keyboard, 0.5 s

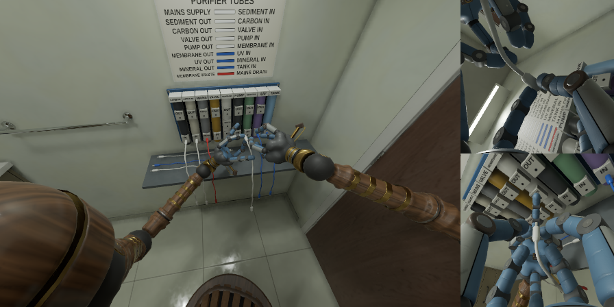R 123 425 536, -50 26 83, 6 96 -27, 40, tips 0 -30 179, 30 0 179, 0 30 179, -30 0 179. L 64 465 582, 74 -64 19, 62 77 16, 7, tips 0 12 179, 129 0 171, -1 -14 178, -116 0 177. Base. Head 15 44. Camera 1586, 0 70 72, 100 0 0

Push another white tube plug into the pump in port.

R> x1 L> x7
